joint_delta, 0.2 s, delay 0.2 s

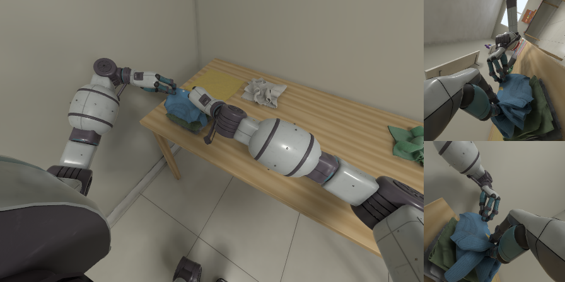R joints 83 16 -82 106 -2 -37 32, 667 312 926, 64 36 -67, 12 83 55, 1, tips 20 43 154, 34 63 155, 7 66 156. L joints 36 39 21 89 109 -84 -97, 670 469 926, 58 -44 -68, 0 84 -54, 0, tips 20 -46 154, 29 -66 156, 6 -65 156. Torso joints 443. Base. Head 26 54. Camera 199 32 1388, 52 25 -81, 44 -90 0

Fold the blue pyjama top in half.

R496500503517475486490499t504531487i495481491m500488494 L492495519514512497483500t505468487i500524490m501511494 B500500500
